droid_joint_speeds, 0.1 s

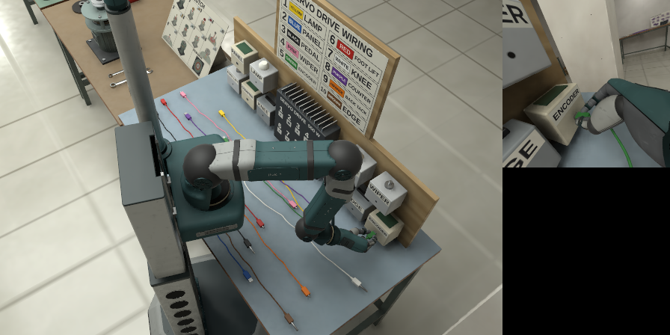R joints 17 75 118 -81 69, 553 -116 857, 79 34 -50, 41 -91 3, 2, tips 15 35 124, 16 60 126, 7 45 62. Torso joints 766. Base. Camera 0 -684 2158, 15 58 -80, 97 -25 0

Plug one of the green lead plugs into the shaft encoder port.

[-0.01, -0.01, -0.04, 0.05, 0.00, 1.00, 0.000, 0.000, 0.000, 0.000, 0.000, 0.000, 0.000, 0.000, 0.000, 0.000, 0.000, 0.000, 0.00]
